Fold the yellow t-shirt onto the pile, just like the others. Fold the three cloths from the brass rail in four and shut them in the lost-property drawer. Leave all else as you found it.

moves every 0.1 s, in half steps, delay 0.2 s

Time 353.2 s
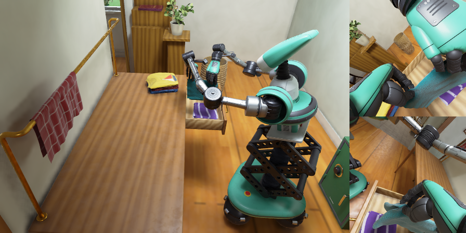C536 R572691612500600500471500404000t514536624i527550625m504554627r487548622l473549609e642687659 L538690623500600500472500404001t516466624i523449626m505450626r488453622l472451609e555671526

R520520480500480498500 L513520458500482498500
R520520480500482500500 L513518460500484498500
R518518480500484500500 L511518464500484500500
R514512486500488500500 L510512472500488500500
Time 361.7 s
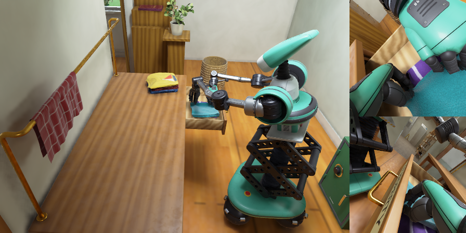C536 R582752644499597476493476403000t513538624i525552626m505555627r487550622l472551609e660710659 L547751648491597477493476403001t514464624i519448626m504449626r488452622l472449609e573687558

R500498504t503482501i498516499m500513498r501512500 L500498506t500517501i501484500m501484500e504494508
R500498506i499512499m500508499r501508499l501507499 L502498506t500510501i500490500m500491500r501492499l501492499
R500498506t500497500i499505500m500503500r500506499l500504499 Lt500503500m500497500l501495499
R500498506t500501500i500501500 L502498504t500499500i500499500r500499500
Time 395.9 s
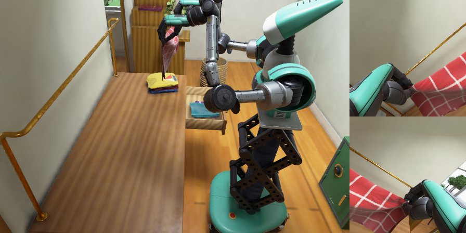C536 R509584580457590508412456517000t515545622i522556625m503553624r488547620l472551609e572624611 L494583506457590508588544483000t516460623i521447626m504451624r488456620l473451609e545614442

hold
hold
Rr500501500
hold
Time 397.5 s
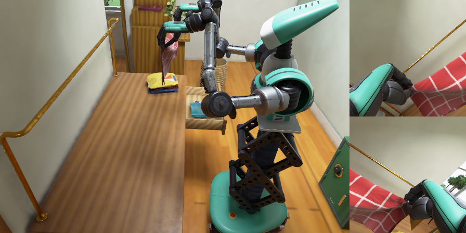C536 R508593580457590508412456517000t515545622i522556625m503553624r488546620l472551609e570633609 L493592505457590509588543483000t516460623i521447626m504451624r488456620l473451609e543625444

R500548500e486554496 L500548500e486556512
R500544500r500499500e486548496 L500542500e486552510
R500538500e486542498 L500538500e486546508
R500540500e488540504 L500540500e486548508
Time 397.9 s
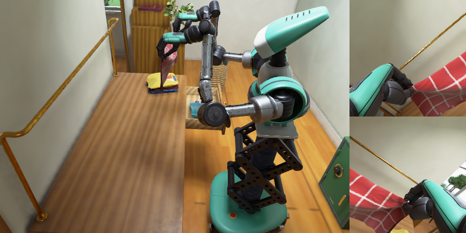C536 R508604580457590508411457517000t515545622i522556625m503553624r488547620l472551609e568644609 L493602506458590509589543483000t516460623i521447626m504451624r488456620l473451609e540637446

R500540500r500501500e490536510 L500540500e484548510
R500542500r500502501e492534518 L500542500e484550510
R500544500r500501500e494532522 L500544500e482552510
R500546500e496534526 L500546500e482554510
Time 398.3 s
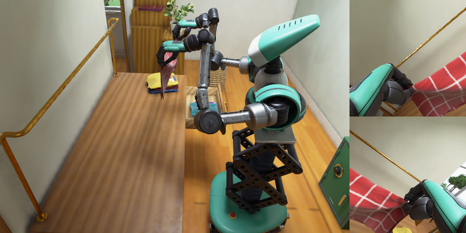C536 R508612580457590508411457517000t515545622i522556625m503553624r488547621l472551609e565652611 L493611506458590509589543483000t516460623i521447626m504451624r488456620l473451609e537647448

R502544500e496532524 L500544500e482552510
R502542500r500499500e494530522 L502542500e482548510
R502542500e496530524 L502542500e482546504
R502542500e496530524 L502542500e484540494
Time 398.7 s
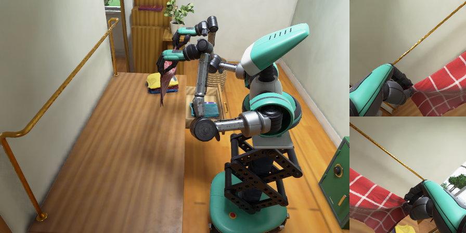C536 R508622580457590508411457517000t515545622i522556625m503553624r488547620l472551609e565659616 L492620506458590509589543483000t516460623i521447626m504451624r488456620l473451609e534658450

R502540500r500501500e496528522 L502540498e486532484
R504536500e494526520 L504536498e486524482
R506528498e490522514 L506528498e484520486
R506514500r500499500e490514508 L506516500500500502500e488512492
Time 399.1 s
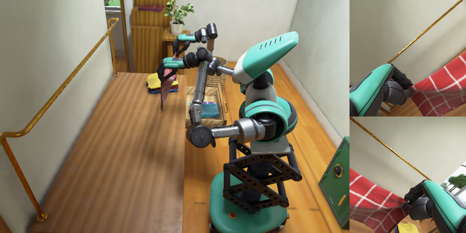C536 R508630580458590508411457517000t515545622i522556625m503553624r488547621l472551609e564665621 L493629505458590508589543483000t516460623i521447626m504451624r488456620l473451609e531665448

R504502500500500502500e496502504 L504502500e496502496
R504496498
Rr500501500 L504498500
hold
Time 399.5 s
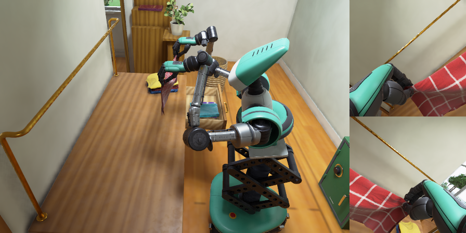C536 R509631580457590508412456517000t515545622i522556625m503553624r488546621l472551609e563666622 L494630505457590508588544483000t516460623i521447626m504451624r488456620l473451609e529665447

L498504500
Rr500499500
hold
R502500500
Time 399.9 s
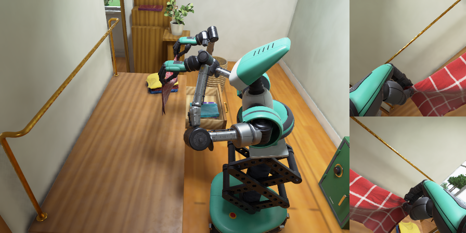C536 R509632580457590508412456517000t515545622i522556625m503553624r488547621l472551609e563666622 L494630505457590508588544483000t516460623i521447626m504451624r488456620l473451609e529666447

Rr500501500
hold
hold
Rr500499500
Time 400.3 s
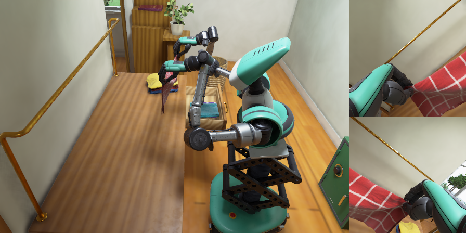C536 R509632580457590508412456517000t515545622i522556625m503553624r488547621l472551609e563666622 L494630505457590508588544483000t516460623i521447626m504451624r488456620l473451609e529666447

hold
hold
Rr500501500
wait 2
Rr500499500
hold
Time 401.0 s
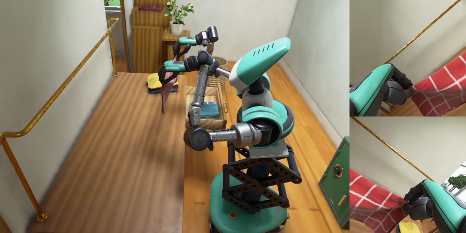C536 R509632580457590508412456517000t515545622i522556625m503553624r488547621l472551609e563666622 L494630505457590508588544483000t516460623i521447626m504451624r488456620l473451609e529666447

hold
R496510500500498498500r500501500 L502510496500498498500e502500490
R490520498500496494500e510504512 L504520494500496496500e506500480
R484534496500494492500e516504520 L506534490500494492500e510502470
R484538496498494490500r500499500e522502524 L508540488498494490500e512500466
R484550496498492488500e522510524 L510550486498492488500e513504462
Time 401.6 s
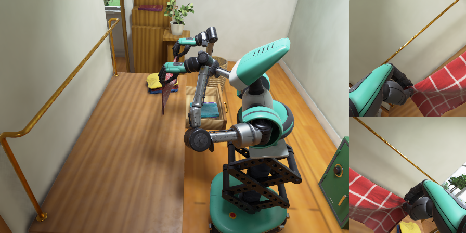C536 R508635579459591507410458515000t515545622i522556625m503553624r488547621l472551609e565667624 L494633505459591508589542485000t516460623i521447626m504451624r488456620l473451609e530666443

R484550496498492488500e524506524 L510552486498492486500e513502464
R488554496498492486500r500501500e524508524 L510554488498492486500e514502466
R492554498498492486500e518514518 L510554490498492486500e514502470
R494554498498492488500 L512552494500494488500e516500470
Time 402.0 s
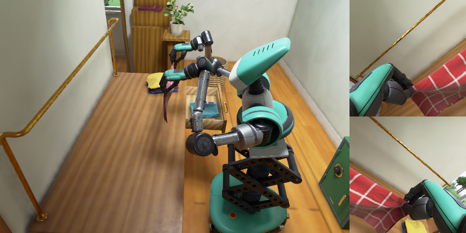C536 R505645578466594504407466511000t515545622i522556625m503553624r488546621l472551609e569668628 L496643502466594504593534489000t516460623i521447626m504451624r488456620l473451609e533667436

R498554498498494490500r500499500 L514552496500496488500e516500470
R502554498500498490500 L514554498500498490500e518500470
R506554498500500492500 L514554498500498490500e518500470
R508552498500500492500r500501500 L516554498500500492500e522496468
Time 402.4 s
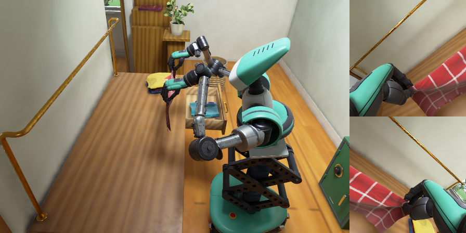C536 R504656578474597501404474507000t515545622i522556625m503553624r488547621l472551609e572673630 L499654500474597502596526493000t516460623i521447626m504451624r488456620l473451609e536667429

R512554498500500492500 L516554498498500492500e520498470
R516552500500500492500 L516552500498500492500e518500472
R518554500500500492500r500499500 L516554500500500490500e518500476
R520552502498500492500 L516550500500500492500e516506476
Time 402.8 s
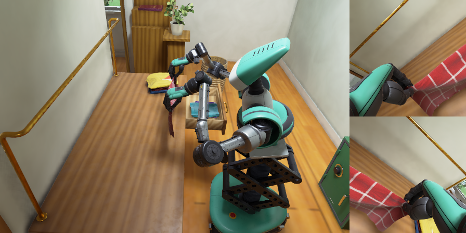C536 R506667577480598502402480507000t515545622i522556625m503553624r488547621l472551609e575678633 L502666500479598501598521493000t516460623i521447626m504451624r488456620l473451609e540667423

R522546500500500492500 L516546500500500492500
R520538500500500494500r500501500 L514538500500500494500
R516528500500500496500 L510528500500500494500
R508514500 L506514500
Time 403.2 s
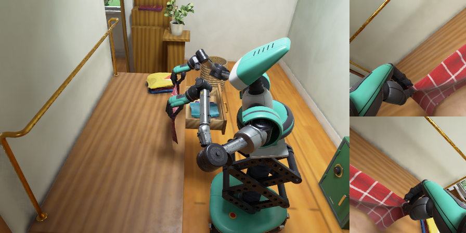C536 R510677578485599501401485507000t515545622i522556625m503553624r488546621l472551609e580682635 L505676500485599501599515493000t516460623i521447626m504451624r488456620l473451609e542668420

R504504500500500498500r500499500
hold
hold
Rr500501500
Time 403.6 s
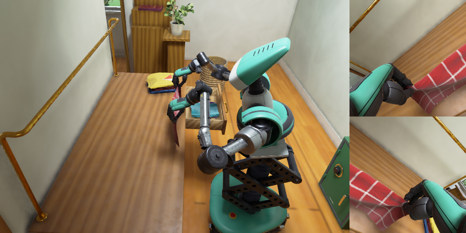C536 R512680578486599501401486507000t515545622i522556625m503553624r488547621l472551609e581682635 L506679500487599501599513493000t516460623i521447626m504451624r488456620l473451609e542669420

hold
hold
Rr500499500
hold
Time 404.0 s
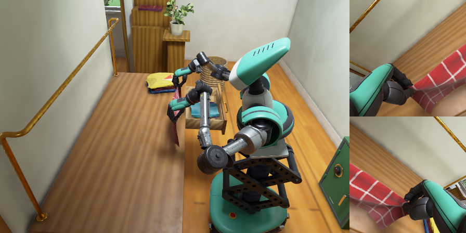C536 R512680578487599501401487507000t515545622i522556625m503553624r488547621l472551609e581682635 L506679500487599501599513493000t516460623i521447626m504451624r488456620l473451609e542669420

hold
Rr500501500
L500500500
R500508500 L500508500
R498518500500500498500r500499500 L500518500
R496530500 L498532500500500498500
R494538500500500496500 L494540500500500496500
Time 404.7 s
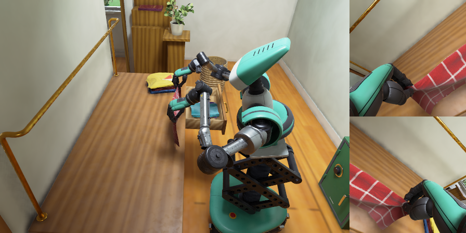C536 R512681577487599501401487507000t515545622i522556625m503553624r488547621l472551609e582683636 L506680500487599501599513493000t516460623i521447626m504451624r488456620l473451609e543670419

R490544500500500494500r500501500 L490544498500500494500
R486544502500500492500 L486544500500500492500
R478542502500500492500 L478540500500500492500
R470538502500500492500r500499500 L470538502500500490500
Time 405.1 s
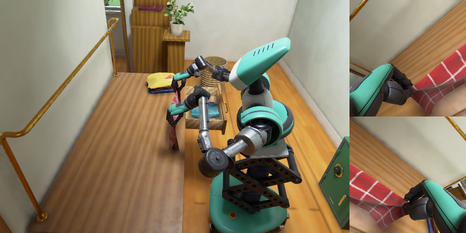C536 R510689578490600501401490507000t515545622i522556625m503553624r488547621l472551609e583686636 L505688500490599501599510493000t516460623i521447626m504451624r488456620l473451609e544674418

R462536503498500490500 L462536503500500490500
R456534503498500490500 L456534503500500490500
R452530503500500490500r500501500 L454532503498500492500
R452530503500500492500 L452532503498500492500e490504512
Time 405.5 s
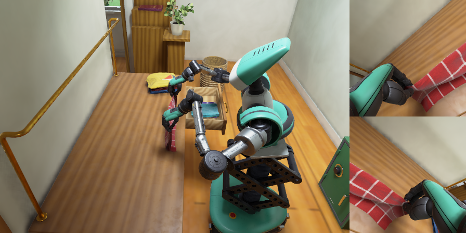C536 R504697578497600500400497507000t515545622i522556625m503553624r488546621l472551609e580689633 L498696501497600501600503493000t516460623i521447626m504451624r488456620l473451609e543677420

R452530503500500492500 L452532503500500490500
R454532503500500490500r500499500 L454530503500500490500
R456532503500500492500 L456532503500500492500
R456532503500500492500 L456532503500500492500
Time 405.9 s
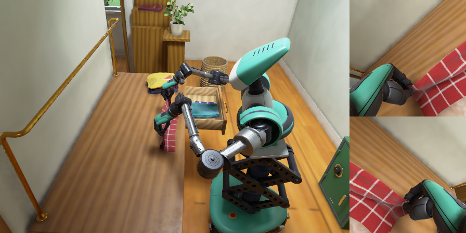C536 R494704579504600500400504507000t515545622i522556625m503553624r488547621l472551609e574690628 L489702501504600500600496493000t516460623i521447626m504451624r488456620l473451609e540678423

R458532503500500492500r500501500 L458532503500500492500
R458530503500502492500 L458530503500500492500
R458532503500502492500 L458532503500500492500
R458532503500500492500r500499500 L458532503500500492500
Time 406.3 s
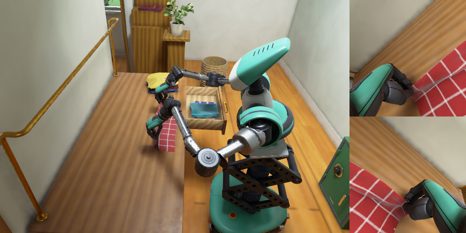C536 R486710579511599499401511507000t515546622i522556625m503553624r488547621l472551609e569691623 L480709502511599499599489493000t516460623i521447626m504451624r488456620l473451609e538680428

R458532503500500492500 L460534503500500492500
R460532503500500492500 L460534503500500494500
R464532503500500494500r500501500 L462534503500500494500
R466532502498500494500 L466532500500500494500
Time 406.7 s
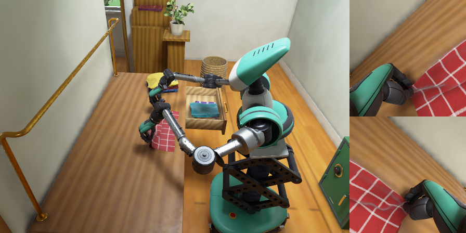C536 R477717580517598499402517507000t515546622i522556625m503553624r488546621l472551609e563691617 L472716503517598499598483492000t516460623i521447626m504451624r488456620l473451609e535682433

R472528502500500494500 L474526502500500494500
R480520500500500496500r500499500 L480520500498500496500
R490512500 L490512500
L496504500500500500500
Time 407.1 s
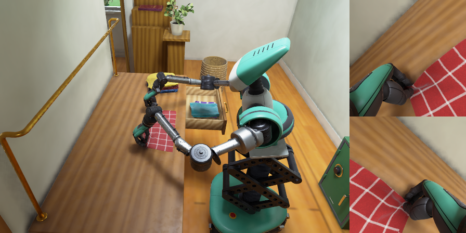C536 R471723581523597498403523507000t515546622i522556625m503553624r488547621l472551609e560691612 L465722503522598499597478492000t516460623i521447626m504451624r488456620l473451609e533684438

Rr500501500
hold
Rt503522489r500502500
R498498500t502515493i498489495m501498498r500505501l499504501 L500498500t501481491i498515494m500501498r499495501l499496501
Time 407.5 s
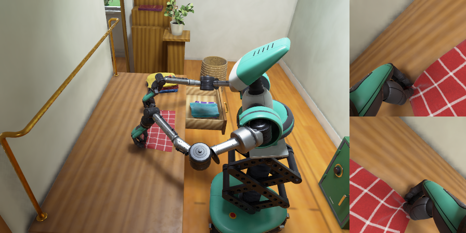C536 R470724581522597498403522507000t515546622i522556625m503553624r488547621l472551609e559691611 L464723503523597498597477492000t516460623i521447626m504451624r488456620l473451609e533684438

R496496500t500497499i499501498m501507500r499514502l499512501 L498496500t500498498i500497500m500490501r499487502l498488501
R494496500t500481502i499512500m500515501r500517501l500519500 L496496500t499514501i500486499m500485501r498477502l499481501
R496498500t500477503i500513500m500515501r500518500 L494498500t499518502i501484499m500481502r500483500l501481500
R496500500t500481503i500512501m500510501r500510499l501509499 L494500500t499517502i500486499m500487501r501492499l501489499
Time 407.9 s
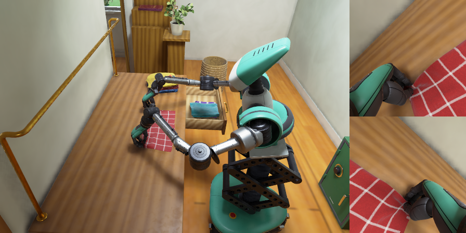C536 R469724581522597498403522507004t515541622i521559624m504560624r487560622l471563610e559691611 L464723503523597498597477492003t516461623i521443626m504442624r487443622l471439610e533684439

R496500500t500492501i500504500l501504500 L494498500t500507500r501493500l501495499
R494498500t500498500r500501500 L496498500i500499500
Rl500501500 L496498500r500496500
R496498500 L496500500
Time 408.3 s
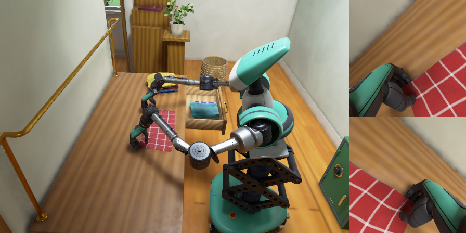C536 R468724581522597498403522507032t515523625i521570625m504570625r487570621l473572610e558690610 L463723503523597498597477493032t515476624i521430625m504430626r488431622l473428609e533684440

R496500500 L496500500
R494498500 L496498502
R494498500 L496498502
hold
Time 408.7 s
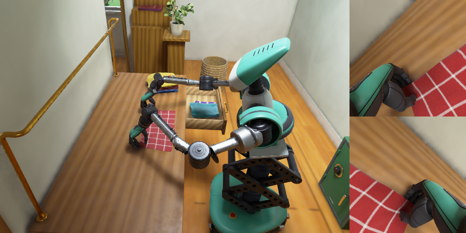C536 R467724581522597498403522507031t515524624i521570625m504570625r487570622l473573609e558690609 L462723503523597498597477493032t515477624i521430625m504430626r488430621l473428609e533683440

L498500498
hold
hold
hold
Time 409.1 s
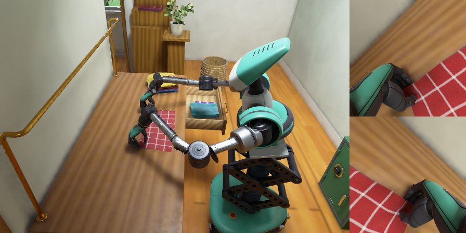C536 R467724581522597498403522507031t515524624i521570625m504570625r487570622l473573609e557690609 L461723503523597498597477492032t515477624i521430625m504430626r488430621l473428609e532683441

R494492502500500502500e498490504 L496490500500500504500e498490498
R490482504500500506500 L490482498500500506500
R494468504500500512500 L492468496500500512500
R500458502500500516500 L500460498502500516500
R506452500502500518500 L506452498502500518500
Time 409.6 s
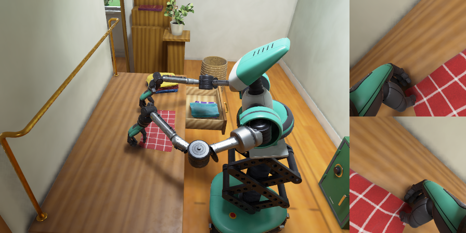C536 R465721581518598498402518507031t515524624i521570625m504570625r487570622l473573609e558688610 L459720503518598498598481493032t515477624i521430625m504430626r488430621l473428609e532682440

R508450500502500518500 L508452498502500518500
R508458500500500514500 L506458500500500514500
R506468502500500510500 L506468500500500510500
R504484500500500506500 L504482500500500506500
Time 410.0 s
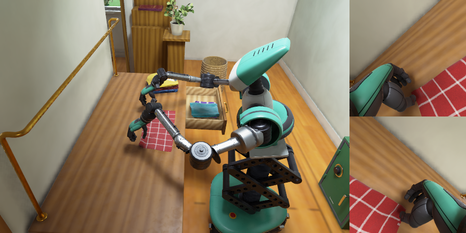C536 R466712582506600499400506507031t515524624i521570625m504570625r487570622l473573609e560688615 L460710503506600500600494492032t515477624i521430625m504430626r488430621l473428609e534680435

R502494500
hold
hold
R510498498500494500500t500495500i500505500m500505500r500505500l500505500 L500498502500506500500t500505501i500495500m500495500r500495500l500495500
